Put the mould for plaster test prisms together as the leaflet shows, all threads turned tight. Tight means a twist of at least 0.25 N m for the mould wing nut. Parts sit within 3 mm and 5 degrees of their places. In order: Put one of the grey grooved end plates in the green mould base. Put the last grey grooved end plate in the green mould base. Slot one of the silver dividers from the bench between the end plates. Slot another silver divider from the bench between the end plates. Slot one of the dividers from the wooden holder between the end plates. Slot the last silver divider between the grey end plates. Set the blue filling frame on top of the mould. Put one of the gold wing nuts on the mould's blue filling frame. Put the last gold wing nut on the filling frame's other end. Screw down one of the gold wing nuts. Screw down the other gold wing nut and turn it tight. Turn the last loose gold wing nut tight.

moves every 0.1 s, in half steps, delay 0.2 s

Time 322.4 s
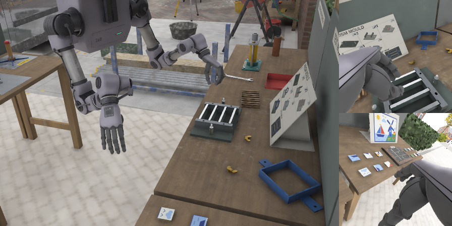C530 R449669497512599493511491401096t515488623i526605624m505606625r484606622l460602603e400670578 L547670621490593463408505538020t516470624i522435625m505436626r488435622l468435609e479668698

B499479538
B499475547
B498471554
B498468560
B499464566
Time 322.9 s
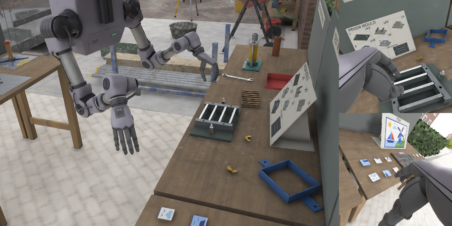C530 R461669496513599494523491403096t515488623i526605624m505606625r484606622l460602603e402670571 L542670632495592462404505526020t516470624i522435625m505436626r488435622l468435609e466668699

B499461573
B499459576
B499457581
B500454586
B500453587
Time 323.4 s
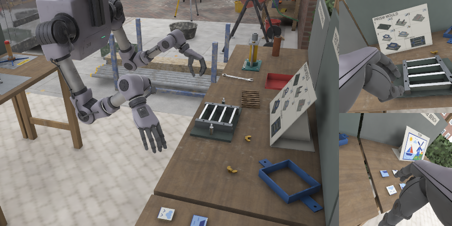C530 R483670499514599498546491412096t515488623i526605624m505606625r484606622l460602603e407670558 L528670650504592462400505501020t516470624i522435625m505436626r488435622l468435609e439668697

B499452588
B499453587
B499454587
B500455585
B500455584
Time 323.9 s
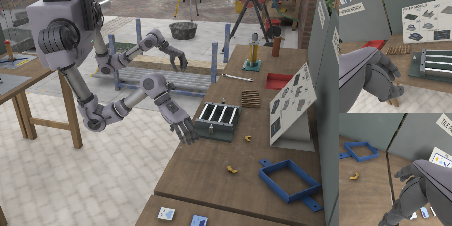C530 R506670508514599501569491428096t515488623i526605624m505606625r484606622l460602603e418670542 L508670666515592465404505474020t516470624i522435625m505436626r488435622l468435609e406667685

B499457580
B499459576
B499463569
B499466564
B499470557
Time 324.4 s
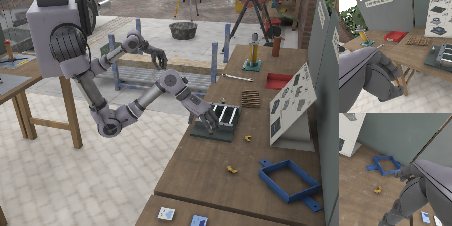C530 R528670525513599506588491453096t515488623i526605624m505606625r484606622l460602603e433670531 L481670676525592471417505445020t516470624i522435625m505436626r488435622l468435609e380668664

B499473551
B499477542
B499482534
B499486526
B499491517
